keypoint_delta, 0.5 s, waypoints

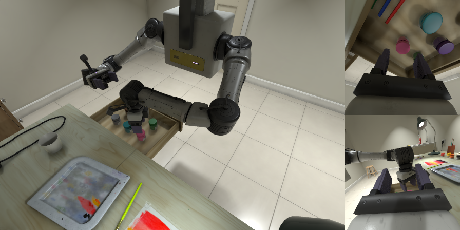R -271 409 634, 72 -29 -63, -66 0 -75, 58. L -148 565 525, -1 100 0, 2 0 100, 58. Base. Camera 661, 0 69 72, 100 0 0

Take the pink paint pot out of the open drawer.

R500500500500500500500500500 L500544500 B500500500
